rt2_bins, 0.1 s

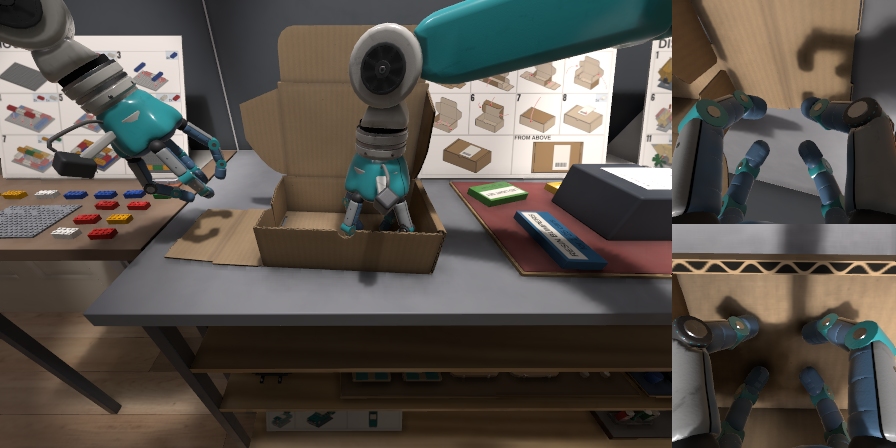R 457 -55 13, 0 -1 -100, 74 67 -1, 47, tips 0 -33 121, 27 0 121, 0 27 120, -27 0 121. L 490 196 81, 22 -38 -90, -48 76 -44, 39, tips 0 26 123, 26 0 123, 0 -26 123, -26 0 123. Base. Head 0 36. Camera 162 0 241, 81 0 -58, 0 -100 0

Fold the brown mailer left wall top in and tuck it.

0 128 128 128 128 128 128 148 128 128 128 128 128 128 128 128 128 128 128 128 129 136 121 132 129 137 173 128 128 128 128 128 128 128 128 128 128 128 128 128 128 128 128 128
